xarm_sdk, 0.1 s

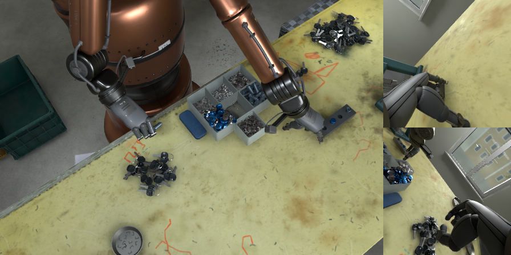R 482 -123 136, 14 5 -99, 95 27 15, 5, tips 14 27 91, 15 52 92, 5 37 62, -9 34 56. L 634 261 21, -13 3 -99, -74 -67 7, 61, tips 13 11 103, 13 -89 104, 5 -36 62, -9 -34 55. Camera 918 -171 913, -44 17 -88, 46 89 -6
right.set_servo_cartesian([482.0, -122.9, 135.8, 171.6, -0.8, 106.2])
right.set_gripper_position(53)
right.move_thumb(14.5, 26.8, 90.6)
right.move_index(14.8, 52.2, 91.9)
right.move_middle(5.5, 36.5, 62.3)
right.move_ring(-8.5, 33.7, 55.5)
left.set_servo_cartesian([633.5, 260.9, 20.9, 175.8, 6.3, -48.5])
left.set_gripper_position(641)
left.move_thumb(12.6, 10.6, 103.0)
left.move_index(12.7, -89.3, 103.6)
left.move_middle(5.2, -36.3, 62.3)
left.move_ring(-8.7, -34.1, 55.3)

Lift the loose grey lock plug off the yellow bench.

right.set_gripper_position(55)
right.move_thumb(14.6, 27.0, 90.5)
right.move_index(14.6, 51.9, 91.7)
right.move_middle(5.4, 36.5, 62.4)
right.move_ring(-8.6, 33.7, 55.6)
left.set_servo_cartesian([633.7, 261.2, 13.0, 175.8, 6.3, -48.5])
left.set_gripper_position(646)
left.move_thumb(12.6, 10.9, 103.8)
left.move_index(12.6, -89.3, 104.2)
left.move_middle(5.2, -36.3, 62.4)
left.move_ring(-8.7, -34.1, 55.4)
